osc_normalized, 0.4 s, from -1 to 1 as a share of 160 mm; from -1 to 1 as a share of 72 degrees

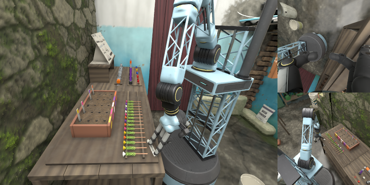R 451 333 51, -29 0 -96, 96 -1 -29, 32, tips 0 -29 158, 30 120 161, 0 26 160, -30 123 158. Camera 812 753 553, -31 -84 -44, -94 33 4

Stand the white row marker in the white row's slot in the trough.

[0.053, 0.099, -0.006, -0.002, 0.002, 0.022, 0.58, 0.000, 0.000, 0.000, 0.000, 0.011, -0.014, 0.000, 0.000, 0.000, 0.000, -0.006, 0.006]
